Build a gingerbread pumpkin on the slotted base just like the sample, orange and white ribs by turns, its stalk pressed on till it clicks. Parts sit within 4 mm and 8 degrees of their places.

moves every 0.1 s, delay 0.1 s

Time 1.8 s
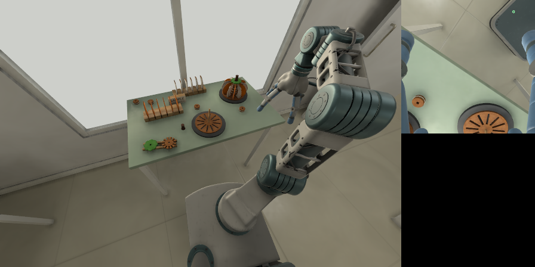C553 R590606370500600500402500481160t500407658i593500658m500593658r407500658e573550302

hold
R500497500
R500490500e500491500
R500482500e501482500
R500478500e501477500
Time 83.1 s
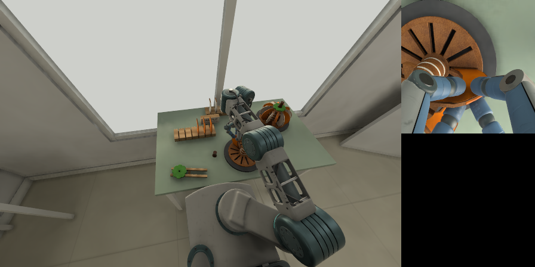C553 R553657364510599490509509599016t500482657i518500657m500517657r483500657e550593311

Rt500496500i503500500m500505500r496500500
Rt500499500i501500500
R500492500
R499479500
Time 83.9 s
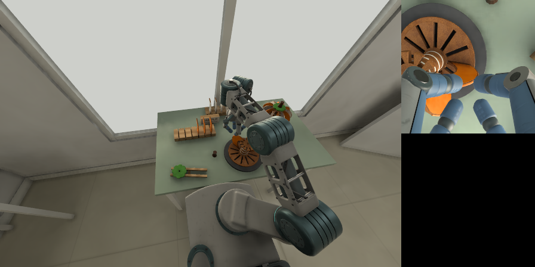C553 R546644367511599492491509599026t500477657i522500657m500523657r478500657e551582310

R465496512500448501500t500501500i499500500m500498500r502500500
R467499511500446502500t500503499i495500498m500495498r505500498
R468499512500445502500t500498501i501500501m500501501r499500501
R468499511500445501500i503500501m500503501r497500501
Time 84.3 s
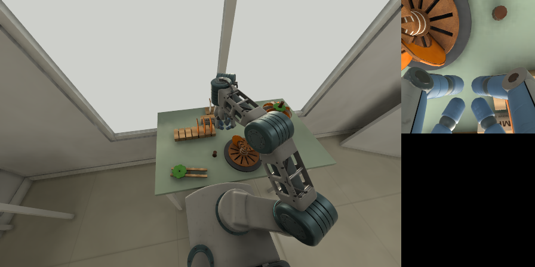C553 R532642372513599500426509567019t500480656i518500656m500518656r482500656e548576309

R467499511501445501500t500498501i504500502m500504502r496500502e496499497
R468500512500445501500t500499501e500495502
R468500512500446501500e505485508
R468499513500446501500e506478515
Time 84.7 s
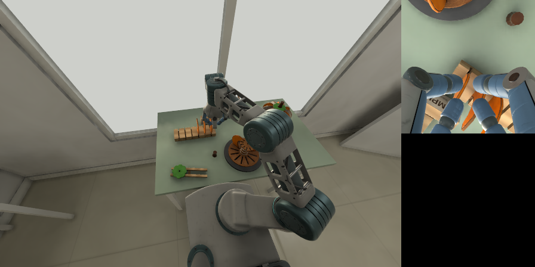C553 R518642377508599509401509493025t500478657i522500657m500522657r479500657e546574309

R465501514499447501500e501486520
R460505515499448501500
R463512514500459501500
R473518510500478501500
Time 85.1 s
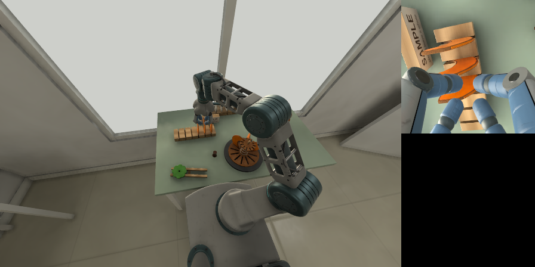C553 R502644382500600510433507426025t500478658i522500657m500522658r478500657e546569317

R485517505500492501500
R494510503
hold
hold
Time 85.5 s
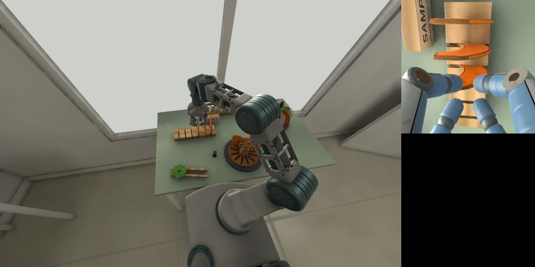C553 R496649384498600510443507418025t500478658i522500657m500522658r478500657e542573322

hold
hold
R501508499
R501517499t500505500i495500500m500495500r505500500
R500520500
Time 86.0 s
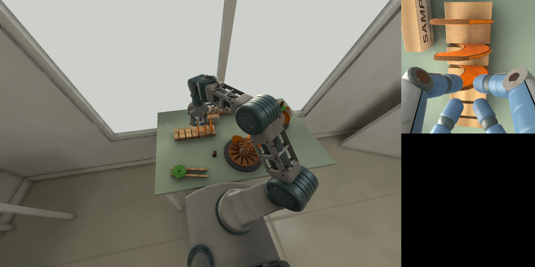C553 R496650384498599510443507418025t500478658i522500657m500522658r478500657e542573322

R500516500t500505500i495500500m500495500r505500500
R500509500501500500500t500505500i495500500m500495500r505500500
Rt500505500i495500500m500495500r505500500
Rt500501500i498500500m500499500r501500500
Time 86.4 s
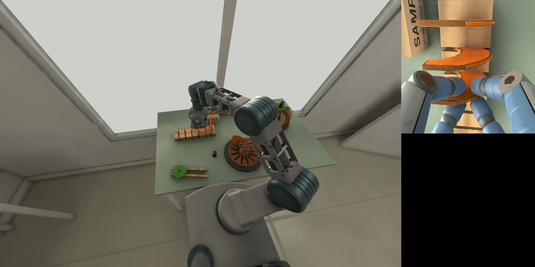C553 R496657384498599510443507418014t500483658i517500658m500517658r483500658e541575323

Rt500503498i496500497m500495497r505500497
R500501500t500505496i492500495m500492495r508500495
R500499500t500505497e499505499
R500488500i493500497e500501498
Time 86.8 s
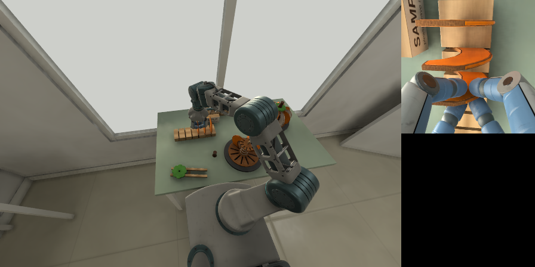C553 R496657384498599510443507418010t500485657i515500657m500515657r485500657e541575323

R501475499500501500500i494500497
R502464497500503500500
R504457494500507500500
R508449488500518500500
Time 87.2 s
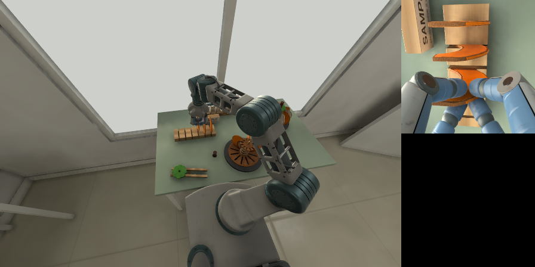C553 R497646383498599511440507420010t500485657i515500657m500515657r485500657e542573321

R514447481500531500500
R522457470499540500500e507481476
R529472460499543499500e511484468
R535487453499543499500e519483460
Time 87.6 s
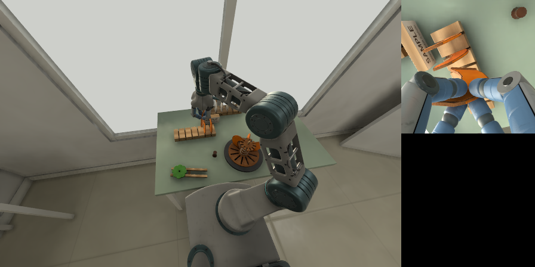C553 R504627374502599510411507455010t500485657i515500657m500515657r485500657e546564313

R538498450499543499500e527481455
R539507450499544500500e530481455
R536516453499544500500e529483460
R528533463499542500500e521489474
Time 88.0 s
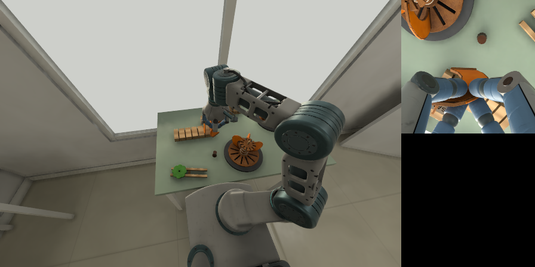C553 R520626354507599507401506515010t500485657i515500657m500515657r485500657e556556295

R521547474499537500500e513494490
R519548485499525500500e508497500
R522540492499513500500e507498504
R527527499e510497504
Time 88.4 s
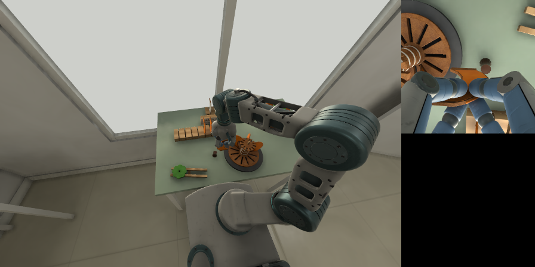C553 R529644344510599503418507557010t500485657i515500657m500515657r485500657e563553288

R532517503e512496502
R532511505
R527509504
R516505503
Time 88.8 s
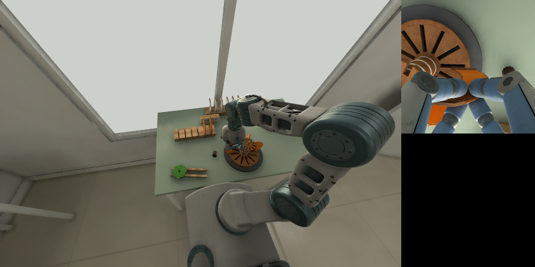C553 R542651345510600502419507558010t500485657i515500657m500515657r485500657e567552289

R506502502
R501500500
hold
hold
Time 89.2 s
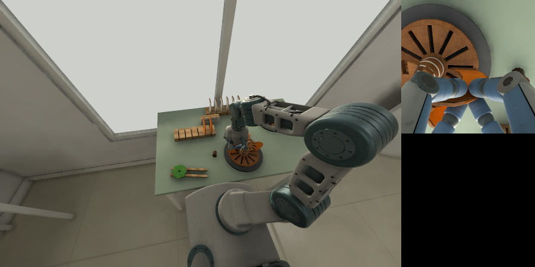C553 R545652346510599502419507558010t500485657i515500657m500515657r485500657e568552289

R503501501
R505503502499501499500
R504504502
R501504502
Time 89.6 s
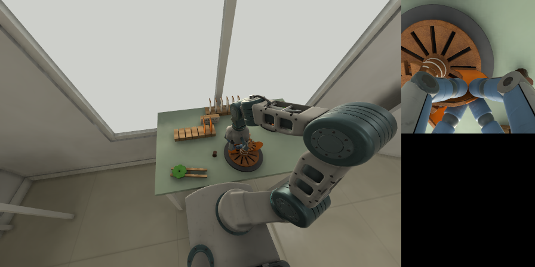C553 R546653346511599501419508559010t500485657i515500657m500515657r485500657e567552290

R500505500
R500506499
R500504500
R500502500
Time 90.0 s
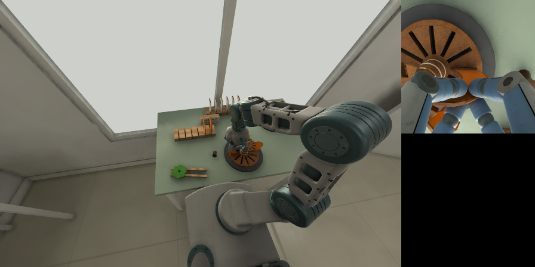C553 R546655346511599501419508559010t500485657i515500657m500514657r485500657e567552291

hold
hold
hold
R500502500
R500505500t500503499i495500498m500495498r505500498
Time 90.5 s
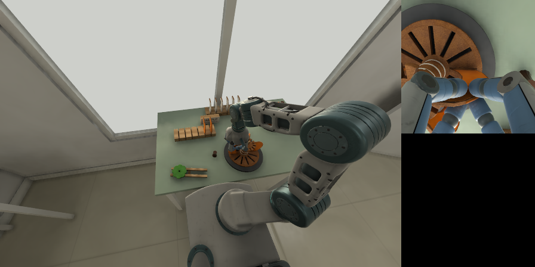C553 R546656346511599501419508559010t500485657i515500657m500514657r485500657e567552291

Rt500501499i498500499m500498499r502500499
Rt500499500i501500500m500501500r499500500
Rt500497500i503500500m500503500r497500500
Rt500495500i505500500m500505500r495500500
Rt500493500i507500500m500507500r493500500
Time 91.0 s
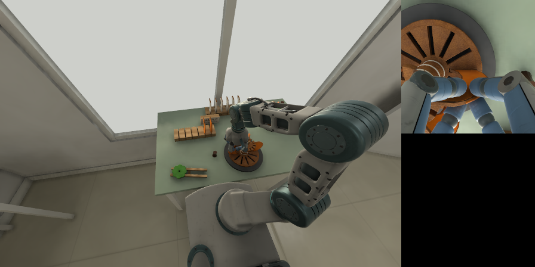C553 R546657346511599501419508559013t500484657i516500657m500516657r484500657e566553292

hold
Rt500497500i503500500
R500498500r499500500
R500486500
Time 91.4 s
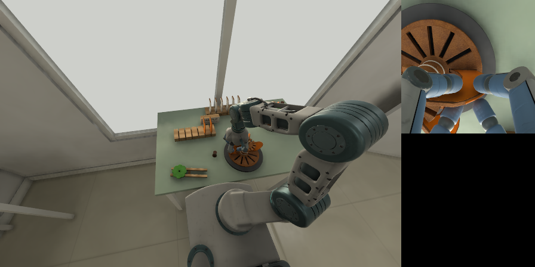C553 R546657346511599501419508559026t500477657i523500657m500522657r478500657e566553292

R499473501500501500500
R496461505500507501500
R490457511500516502500t500499500
R476470526500531504500t500502499i495500498m500495498r505500498
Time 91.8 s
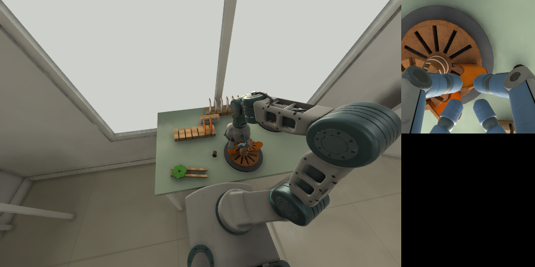C553 R545647347510599501422507562027t500477657i523500657m500523657r477500657e569551289

R461488540501544506500t500499500i501500500m500501500r499500500
R454499548502551507500t500502500i497500499m500496499r503500499
R453501549503553507500t500503499i495500498m500495498r505500498e478518543
R454501548505553506500
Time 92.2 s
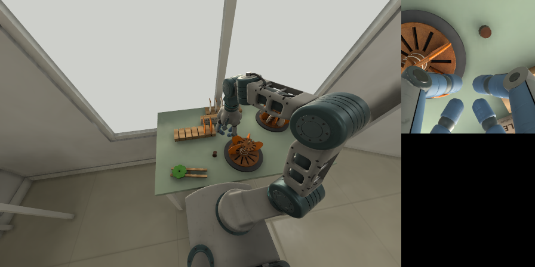C553 R532639361503600499466502594025t500477657i521500656m500521656r479500656e564554301

R454502547506552505500t500503498i495500498m500496498r505500498
R456508544507547504500t500498501i503500502m500503502r497500502
R462515538506539503500t500501500i499500500m500499500r501500500
R476522523505524502500m500498500
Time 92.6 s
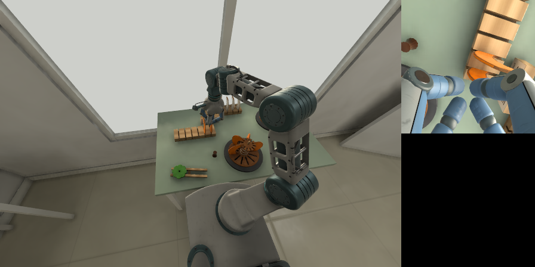C553 R513640380498600506538495592017t500480655i516500655m500517655r484500655e553561317

R491526509503510501500t500499501i504500502m500504502r496500502
R499519501
hold
hold
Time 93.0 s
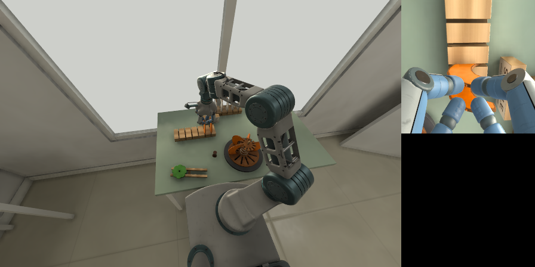C553 R507649386498599510557492582021t500479657i519500656m500519657r481500656e547565323

hold
Ri501500500r499500500
R500505499500501500500
R501514499
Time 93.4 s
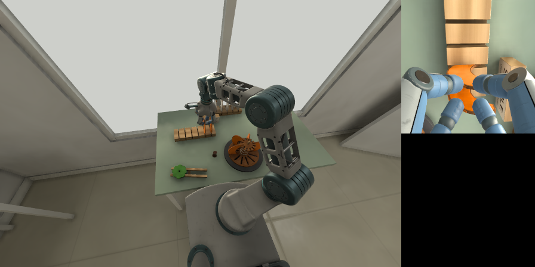C553 R507649386498599511557492582024t500479657i521500657m500521657r479500657e548565322

R501520499t500504500i495500500m500495500r505500500e498508502
R500519500500500501500e499509502
R500513500m500495500
R500506500t500504500i495500500m500495500r505500500
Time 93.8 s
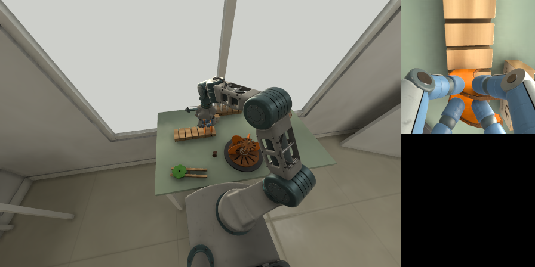C553 R507656386498599510558493581018t500481657i519500657m500519658r481500657e547567323

Rt500504500i495500500m500495500r505500500
Ri499500500m500499500r505500500
Rt500501499i496500498m500496498r503500498
Rt500503497i492500495m500491495r507500495
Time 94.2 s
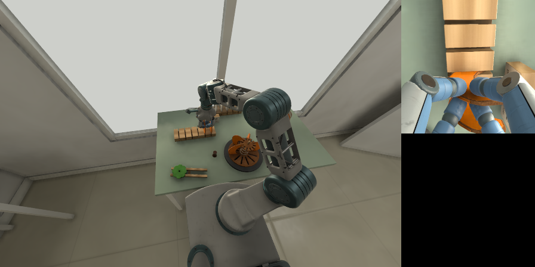C553 R507657386498599511558493581012t500484658i516500658m500516658r485500658e547568323

R501494500
R501482500m500493496
R502469497500501500500t500503499r505500498
R505460493i494500497
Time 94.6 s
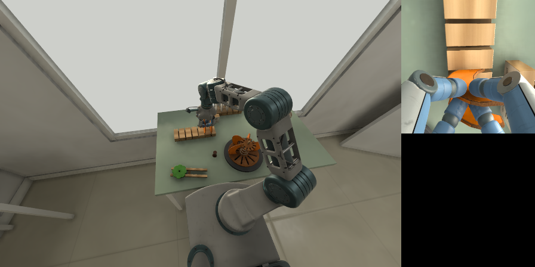C553 R507654386498599510558493581011t500484656i515500657m500514657r486500656e548567323

R511454486500504500500
R518450478500509500500
R525456467499512500500
R533470458499513499500
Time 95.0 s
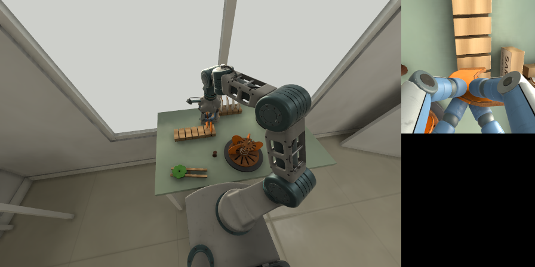C553 R511635380498599511563493577011t500484656i515500657m500514657r486500657e553559314

R538484452499514499500
R540492449499514500500e527488446
R541496447499513500500e527490444
R541497446499513499500e529490446
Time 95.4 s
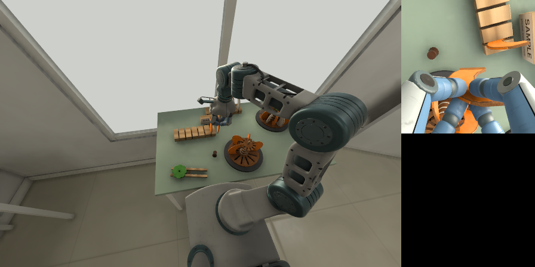C553 R526627362500599511577493564011t500484656i515500657m500514657r486500657e565552294

R540497448499513499500e532492449
R541498449499513500500
R540501450499511500500
R537506454499509500500e523504452
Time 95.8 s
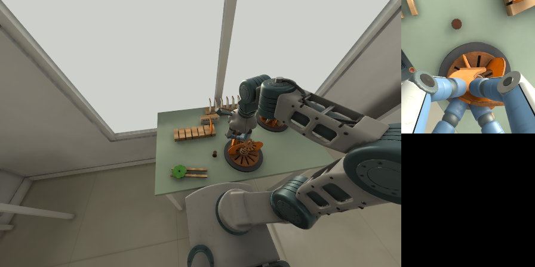C553 R543625340502599511587493549011t500484656i515500657m500514657r486500657e577549271

R529518468
R518532487498502499500
R509541500
R504543507
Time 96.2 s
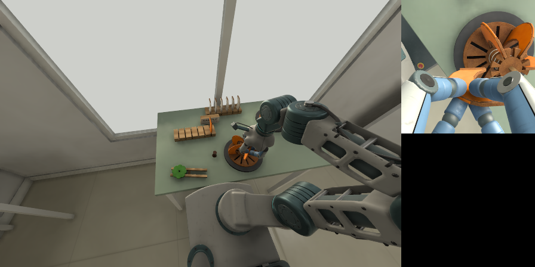C553 R555632327503599510591493541011t500484656i515500657m500514657r486500657e583551257

R504541508e487497519
R503536507e487498519
R501525504
R500511502
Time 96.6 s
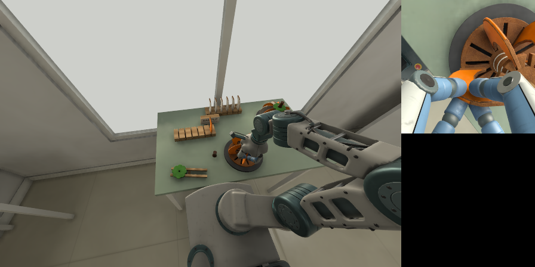C553 R557649329503600509591493541011t500484656i515500657m500514657r486500657e578549265

hold
R500500500
hold
hold
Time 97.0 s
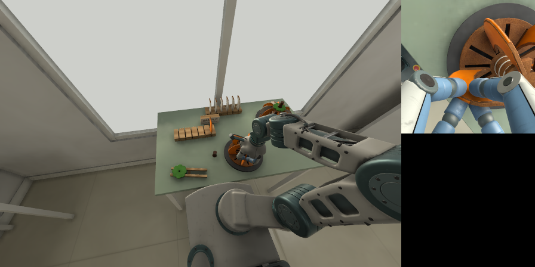C553 R557652330503600509591493541011t500484656i515500657m500514657r486500657e577549267

R502501504501499500500i494499497r506499497
R503503508
R502504507501499500500
R500504503
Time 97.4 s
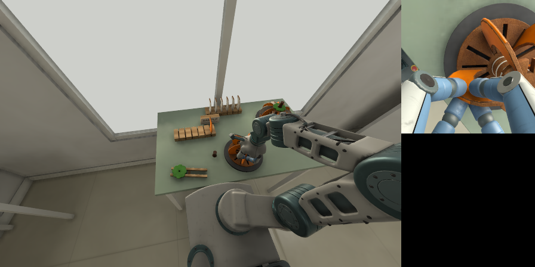C553 R558653331503599510591493542011t500484656i515500657m500514657r486500657e577549268

R500505500
R500506500
R500505500
hold
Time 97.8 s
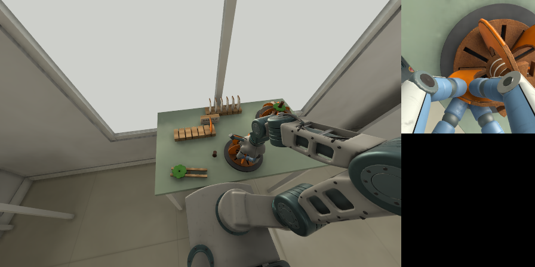C553 R558655332503599511590493542011t500484656i515500657m500514657r486500657e576549270

hold
hold
R500501500
R500503500i495499498m501496498r504499498
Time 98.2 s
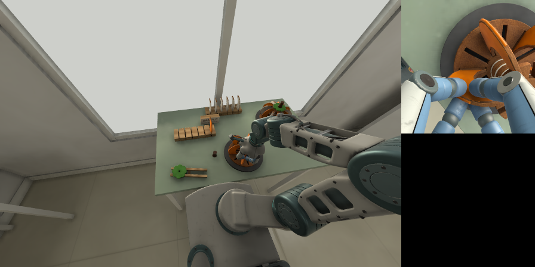C553 R558656332503599511590493542011t500484656i515500657m500514657r486500657e576549270

Rt500501499i498500499m500499499r501500499
Rt500499500i501500500m500501500r499500500
R500500500t500496500i503500500m500503500r497500500
Rt500495500i505500500m500504500r495500500
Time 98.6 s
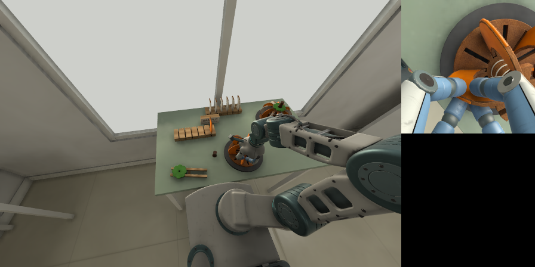C553 R558657332503599511590493542013t500483656i516500657m500516657r484500657e576549270

Rm500504500
Rt500498500i503500500m500504500r496500500
Ri502500500m500503500r497500500
R500498500t500499501i502500500m500503500
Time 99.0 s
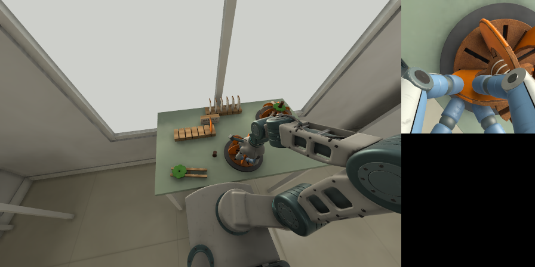C553 R558657332503599511590493542022t500479656i520500657m500520657r480500657e576549270

R500487500
R499473501t500499501r499500501
R496460505500498500500
R491457512499495500500t500501500i499500500m500499500r501500500
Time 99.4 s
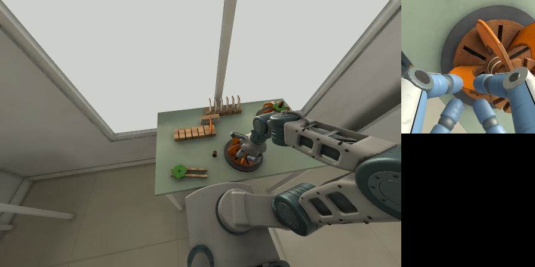C553 R558649332503599511590493543025t500478657i522500657m500522657r478500657e577549267

R480470529499492500500t500501500i500500501r501500500
R468488545500489500500t500499500r501500500
R461499554500486499500t500499500r499500500
R460500555500486499500r499500500
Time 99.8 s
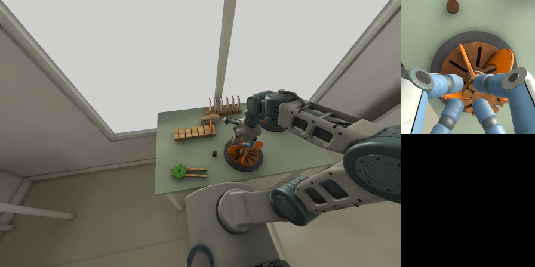C553 R548639346501599511584493554024t500478658i522500658m500522657r479500658e577549274

R460500554500486500500m500501500
R460500554501486500500i500500499
R460500554501485500500
R461501554501486500500
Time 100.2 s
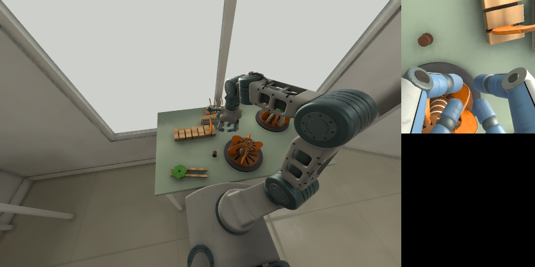C553 R531638368500599510571493570025t500478657i522500658m500522657r478500657e566551299

R465508550501488500500e472517547
R470515542501490500500e476518541
R482523525501493500500e484514527
R493526509e493508513
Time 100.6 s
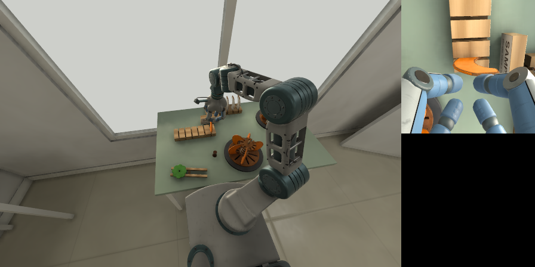C553 R518642387499600510559493581026t500478657i522500657m500522657r478500657e555557319

R500518501e499504504
R501507499501500501500e500501499
R500501500e501501498
hold
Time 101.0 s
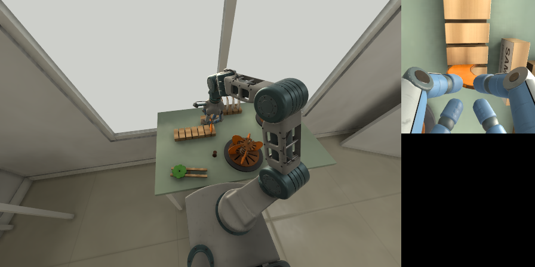C553 R517649388498599510558493581026t500478657i522500657m500522657r478500657e552560322

hold
hold
R500509499
R500517499t500505500i496500500m500496500r505500500
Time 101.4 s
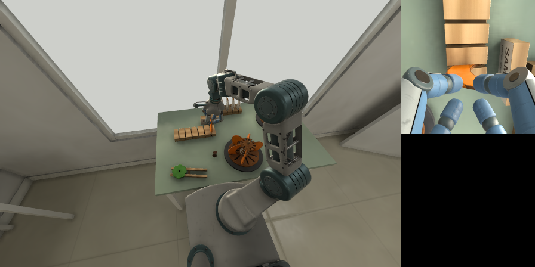C553 R517649388498599511558492581026t500478657i522500657m500522657r478500657e553560322

R500521499
R499518500t500505500i496500500m500496500r505500500
R500511499t500505500i496500500m500496500r505500500
Rt500505500i496500500m500496500r505500500
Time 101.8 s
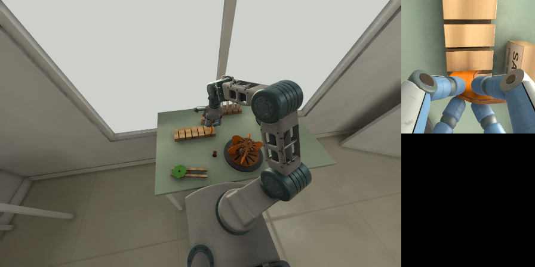C553 R517657388498599511558493581017t500483658i518500657m500519657r482500658e552562324

Rt500503500i496500500m500496500r503500500
Rt500499499i496500500m500498500r500500499
Rt500503499i498500499m500497499r504500498
R500498500t500507497i494500496m500493496r509500495
R500488500i494500496r510500496
